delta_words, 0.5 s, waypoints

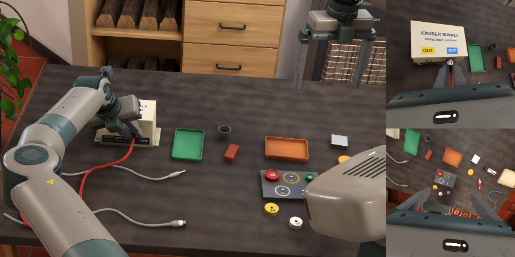R 334 702 1133, 0 100 0, 99 0 16, 128. L -107 957 1245, 32 82 48, 94 -35 -2, 17. Camera 1015, 3 60 80, 100 -5 0

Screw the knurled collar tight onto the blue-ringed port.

R left 1 away 1 tipaway 0 L down 1 away 2 tipaway 1 tipleft 39 close 9
